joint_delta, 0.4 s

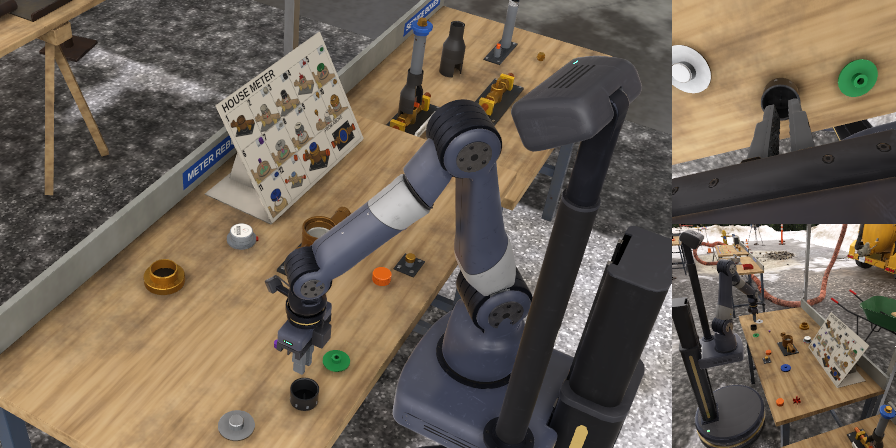R joints -43 23 108 0 48 43, 316 237 90, 1 0 -100, 1 -100 0, 13. Torso joints 506. Base. Camera -198 1167 1314, 34 -68 -64, -87 -49 6

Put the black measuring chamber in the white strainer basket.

R484534508503454513500 B500500500
